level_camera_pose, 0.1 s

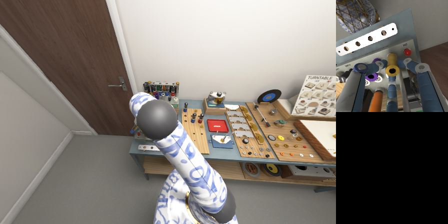R -155 638 409, 0 100 0, -58 0 81, 23, tips 0 -19 146, 18 10 146, -15 9 146. Base. Head 3 48. Camera 1613, 0 74 67, 100 0 0
R461660352500600500442500581023t500500500i500500500m500500500 B500500500 E500500

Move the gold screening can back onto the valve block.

R461659352500600500442500581007t500529482i465480473m533480473
